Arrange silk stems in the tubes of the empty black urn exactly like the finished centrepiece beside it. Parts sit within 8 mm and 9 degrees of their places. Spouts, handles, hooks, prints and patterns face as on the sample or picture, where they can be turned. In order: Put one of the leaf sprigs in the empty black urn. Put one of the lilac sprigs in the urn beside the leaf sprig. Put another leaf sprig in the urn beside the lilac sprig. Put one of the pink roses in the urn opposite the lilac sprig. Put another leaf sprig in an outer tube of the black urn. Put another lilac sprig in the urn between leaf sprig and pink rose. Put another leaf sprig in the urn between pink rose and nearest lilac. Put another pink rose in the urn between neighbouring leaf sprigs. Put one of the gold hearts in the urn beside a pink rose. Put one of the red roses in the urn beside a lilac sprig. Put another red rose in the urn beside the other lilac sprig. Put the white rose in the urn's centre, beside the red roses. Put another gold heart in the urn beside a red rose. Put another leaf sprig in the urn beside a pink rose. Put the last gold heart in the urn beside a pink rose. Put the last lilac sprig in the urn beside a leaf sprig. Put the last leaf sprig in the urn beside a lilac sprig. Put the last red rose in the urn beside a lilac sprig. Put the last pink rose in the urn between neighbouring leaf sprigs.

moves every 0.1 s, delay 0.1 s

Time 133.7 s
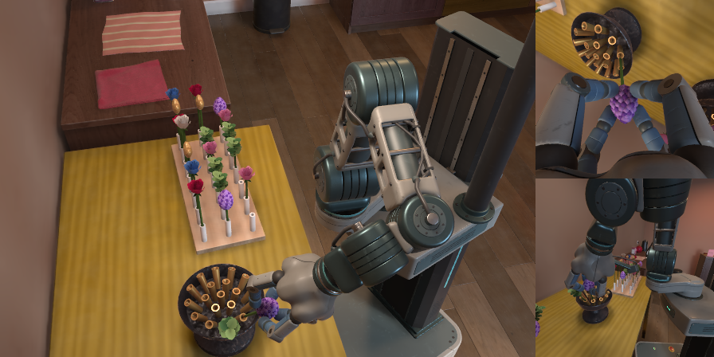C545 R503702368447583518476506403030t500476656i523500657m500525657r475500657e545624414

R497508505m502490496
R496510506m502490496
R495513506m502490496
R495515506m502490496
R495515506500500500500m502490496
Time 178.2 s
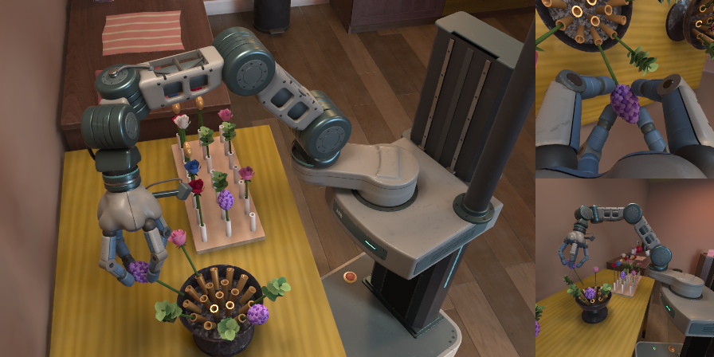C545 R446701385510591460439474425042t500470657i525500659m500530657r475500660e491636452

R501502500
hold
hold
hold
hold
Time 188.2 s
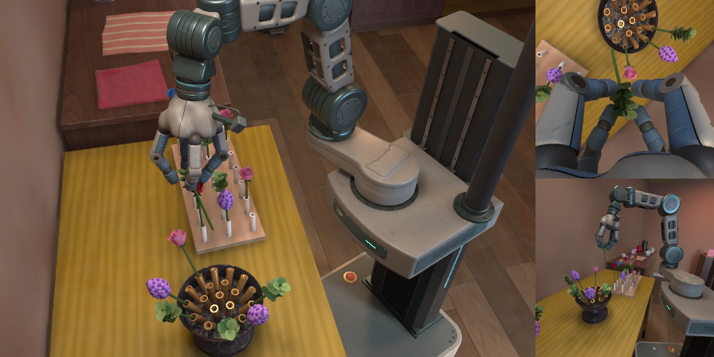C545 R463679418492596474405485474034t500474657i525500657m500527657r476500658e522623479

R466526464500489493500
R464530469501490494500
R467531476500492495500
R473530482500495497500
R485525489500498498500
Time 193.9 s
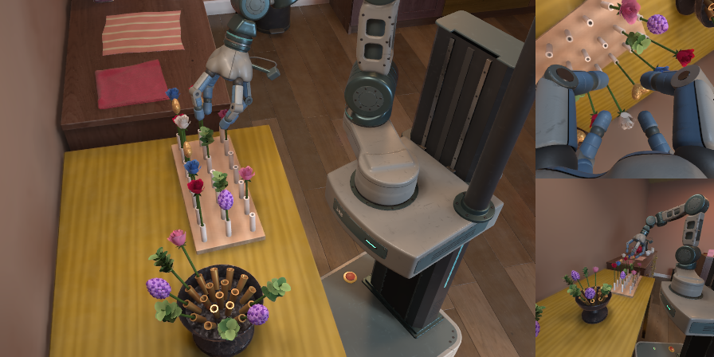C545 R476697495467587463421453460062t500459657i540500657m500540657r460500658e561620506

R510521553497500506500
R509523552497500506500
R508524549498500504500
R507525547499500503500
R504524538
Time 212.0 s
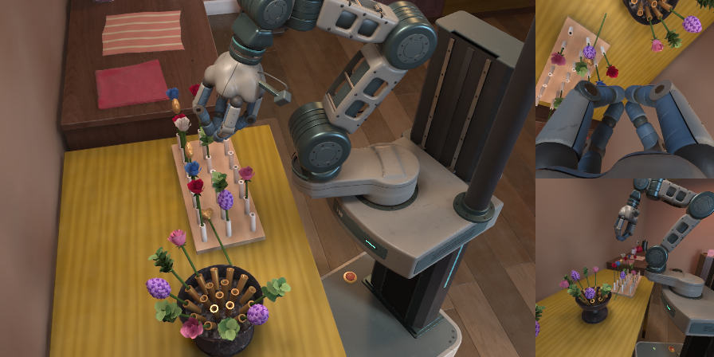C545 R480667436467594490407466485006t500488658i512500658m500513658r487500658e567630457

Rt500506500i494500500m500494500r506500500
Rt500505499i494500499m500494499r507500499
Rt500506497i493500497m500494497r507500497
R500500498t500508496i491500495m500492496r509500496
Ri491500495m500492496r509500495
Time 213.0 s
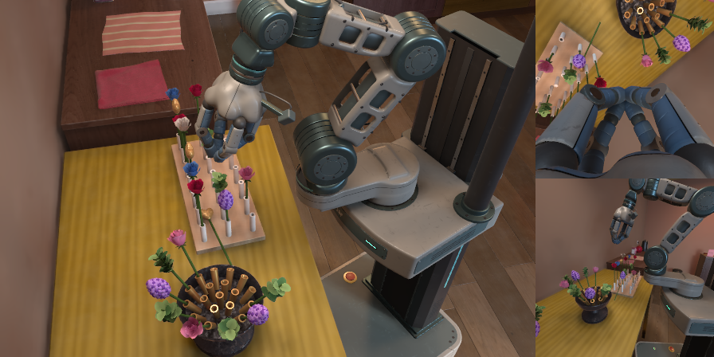C545 R481671431468594490408467478004t500489658i512500659m500511658r488500659e569631452

R505537501507485499500t500488500m500511500r488500500
R506541501508483499500i508500500m500508500r492500500
R506542500508482499500
R505542503508482498500
R504541503508483498500
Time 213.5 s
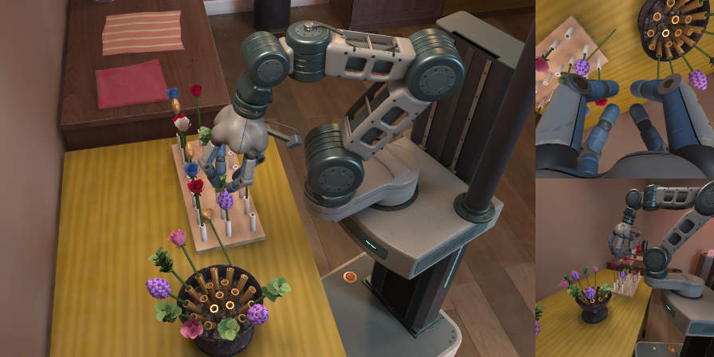C545 R484691432473596493418473449028t500476658i524500658m500523657r476500658e573631442

R504534501507486499500
R502525501505489500500
R501521501504491500500e496495494
R501522500504491499500e494488471
R502529500506489499500e487481455
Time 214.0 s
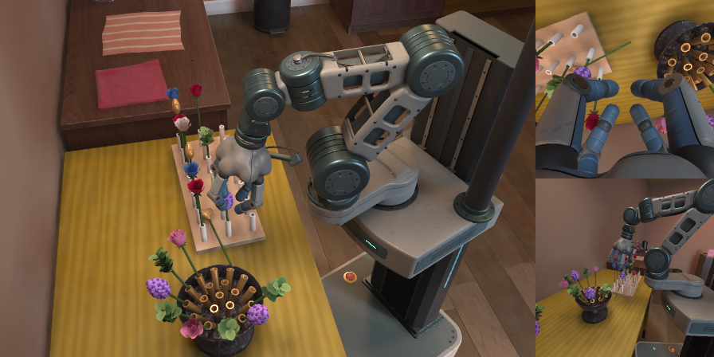C545 R485707433476597496432481429029t500476658i524500658m500524657r476500658e570627438

R502537500507485499500e479480461
R502542502508483499500e472483476
R501543503508482499500e468488488
R500541501508484499500e466494494
R499540500507486499500e464499497
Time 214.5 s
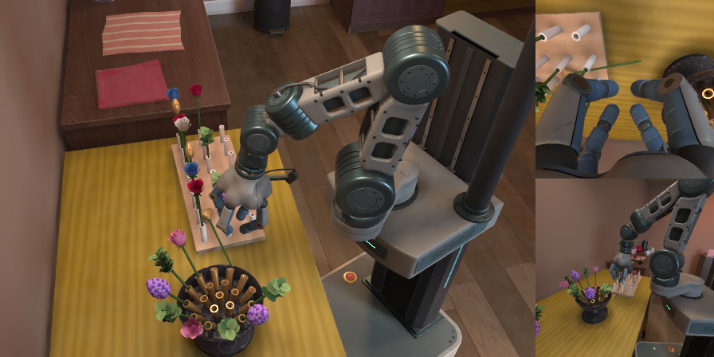C545 R486727433479598502455492411029t500476658i524500658m500524657r476500658e555620426

R496542500504491500500e459503498
R495544500e456509499
R494538498e462512499
R495528497e473513499
R497515497
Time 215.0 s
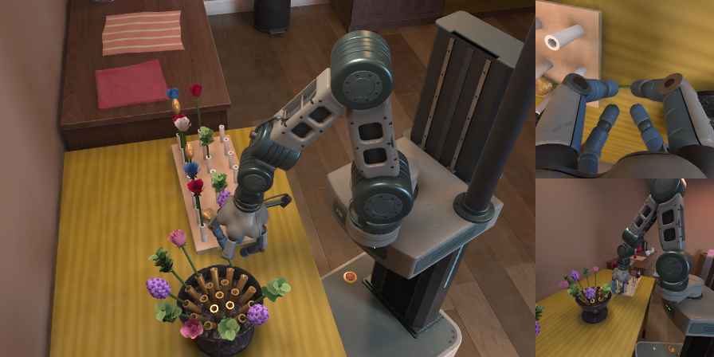C545 R484748433480598505464497407029t500476658i524500658m500524657r476500658e536624426

R498506499
hold
hold
R499506499
R497512499e492508499
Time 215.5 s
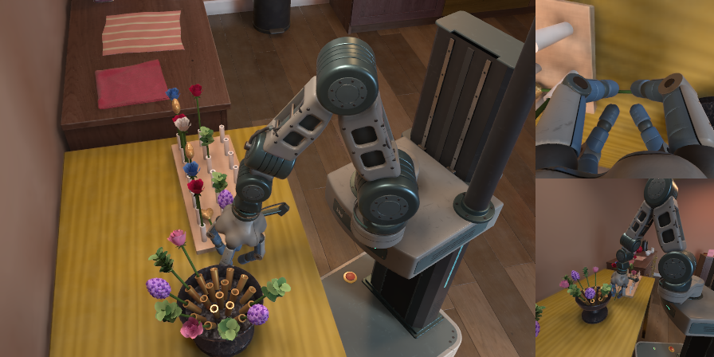C545 R483751433479598505464497407029t500476658i524500658m500524657r476500658e533625426

R496514499e491511499
R498513499e490509500
R499508499e493504500
Re497501500
hold
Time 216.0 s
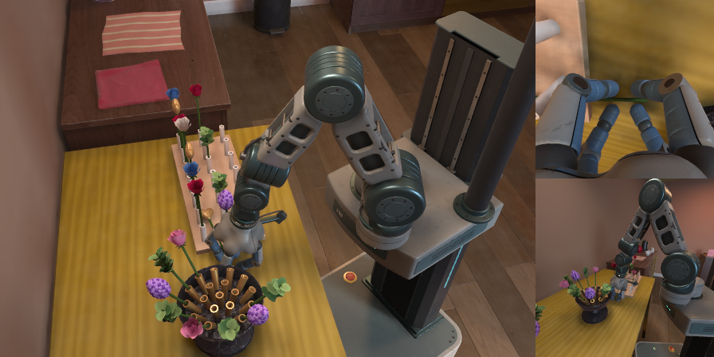C545 R482756432479598505464497407029t500476658i524500658m500524657r476500658e529629425

hold
hold
Rt500506500i495500500m500490500r505500500
hold
Rt500506500i495500500m500495500r505500500
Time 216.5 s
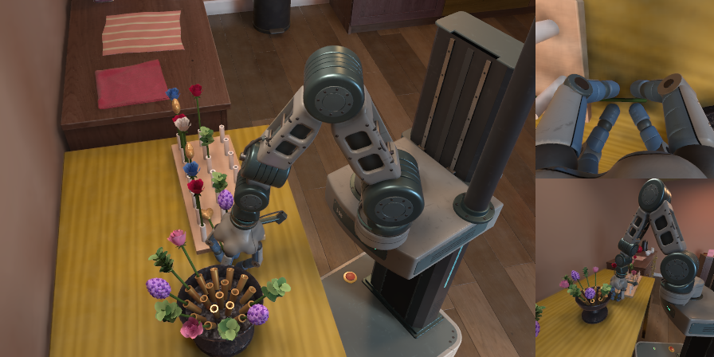C545 R482756432479598505464497407018t500480658i521500658m500517658r479500658e529629426

Rt500506500i495500500m500497500r505500500
Ri495500500r505500500
Rt500503498i496500498m500495498r504500498
Rt500504498i494500497m500492497r506500497
hold
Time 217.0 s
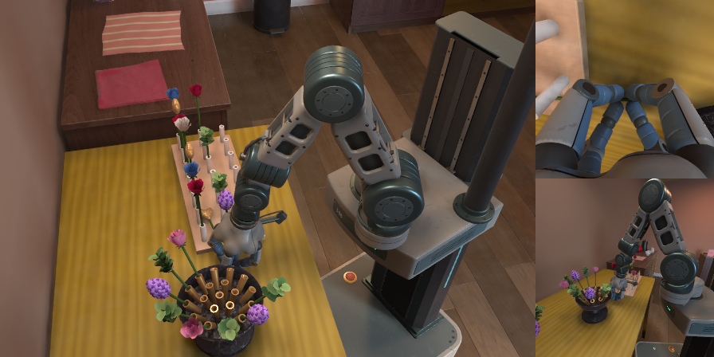C545 R482756432479598505464497407010t500486657i515500657m500514657r485500657e529629426

Ri495500498
hold
Rt500503498
hold
R502500499500499500500m500493497
R507500497500497500500e508500498
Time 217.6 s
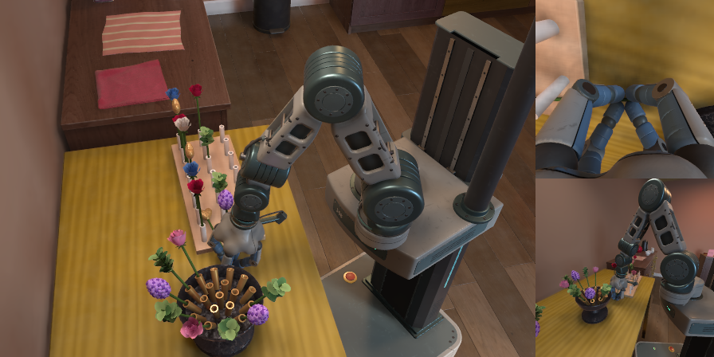C545 R482756432479598505464497407008t500486657i515500657m500513657r486500656e529629425

R512500495500495500500e511499498
R514500495500494500500e512500498
R512500495500495500500e512500498
R511500494500495500500e510500497
R511500493500494500500e510499499
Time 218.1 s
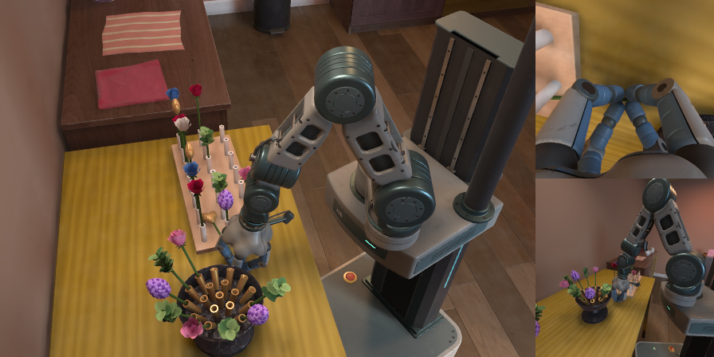C545 R488756429479598503472497404008t500486657i515500657m500513657r486500656e535629424

R509500493500494500500e509499498
R509499494500495500500e509499498
R509500494500495500500e511502499
R509500494500495500500
R510500493500494500500
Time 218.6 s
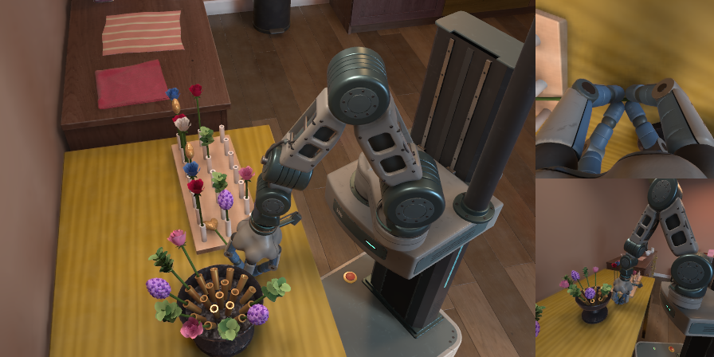C545 R493756426478598501482497402008t500486657i515500657m500513657r486500656e540629424

R509500493500494500500
R509500492500495500500e512501498
R509500492500495500500e512502498
R509500492500495500500e510501498
R508500492500495500500e508499498
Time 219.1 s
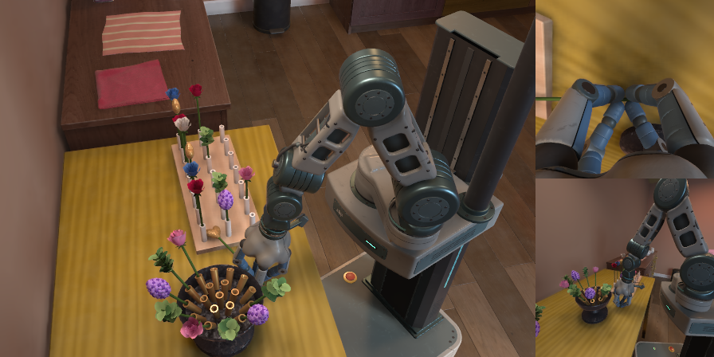C545 R498756422478598499492497400008t500486657i515500657m500513657r486500656e545629423

R509500493500494500500t500503499i496499498m501492496r502499499e509499499
R509499494500494500500e510501500
R509500495500495500500e509500500
R507500496500496500500e507501500
hold
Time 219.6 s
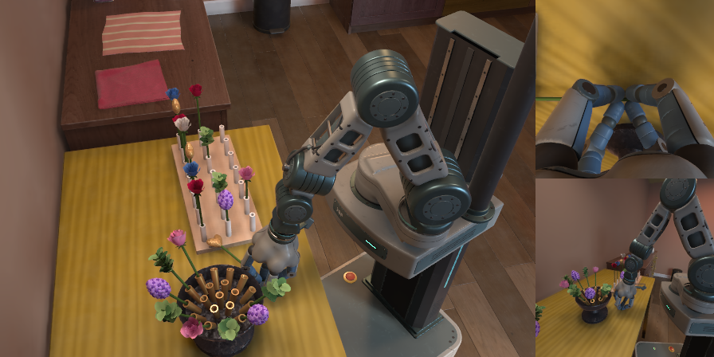C545 R502756418478598496501497400008t500486657i515500657m500513657r486500656e550629422

hold
R500500500
hold
R501500500
R505500498501497499500
R510500497501494499500
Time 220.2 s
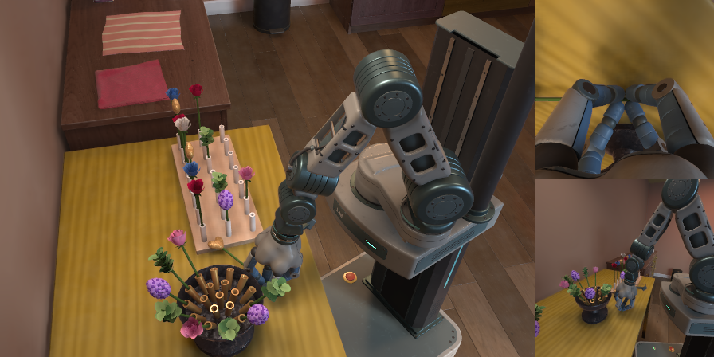C545 R504756418479598496504497400008t500486657i515500657m500513657r486500656e551629422

R514500497501493498500e513501502
R515500497502493498500i495499498r502499499
R515499498502493498500
R513500499502493497500
R514500500502493497500e509500501
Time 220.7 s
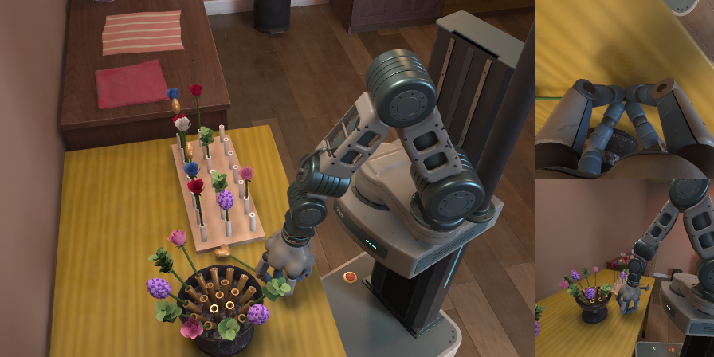C545 R511756417483599497516500401008t500486657i515500657m500513657r486500656e556628422

R515500500501493497500e509500502
R514500500501493497500i495499498r502499500e508500502
R513501501501493497500i495499498r502499500
R513500502502493497500i495499498m500493496r502499499
R514500502502493497500i495499498r502499499
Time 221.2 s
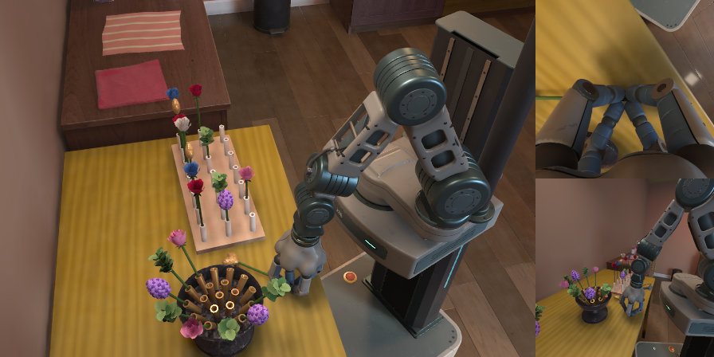C545 R519756417489599497529501404008t500486657i515500657m500513657r486500657e560628423

R513500502502493497500i496499498r502499499
R513501503501493498500i495499498r502499499
R514501504501492498500i495499498r502499499
R514501504502492498500i495499498r502499499e509500503
R514500503502493498500i495499498r502499499e511501504
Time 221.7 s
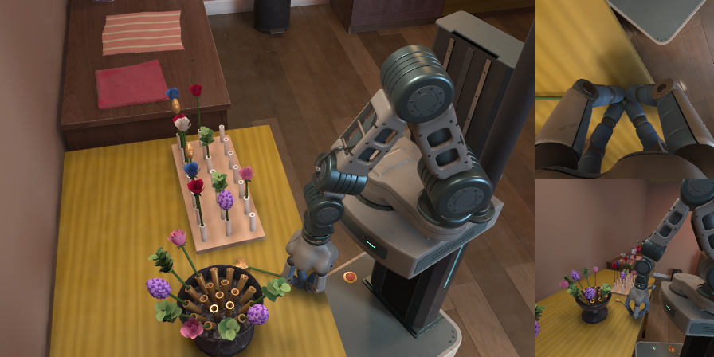C545 R526757418493600499542502409008t500486657i515500657m500513657r486500657e563628424

R514500504502493498500i495499498r502499499e510500503
R513500504502493499500i495499498r502499499
R511501504502494499500i495499497r502499499
R507500503i495498497r502498499
R503500501500499499500i495498498r502498499
